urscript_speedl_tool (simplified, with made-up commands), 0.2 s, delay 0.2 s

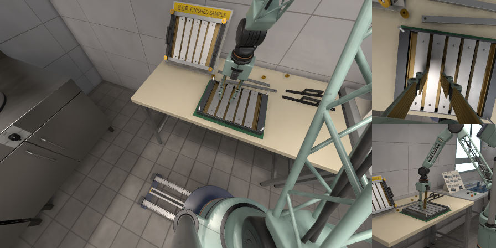R 240 576 533, 1 100 0, 92 -1 -39, 47. Base. Camera 634, 0 86 51, 100 0 0

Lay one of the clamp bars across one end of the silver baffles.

speedl(in_tool([0.026, 0.011, -0.035, 0.00, -0.01, 0.18]), a=5)
rq_move(176)
set_base([0.000, 0.000, 0.00])
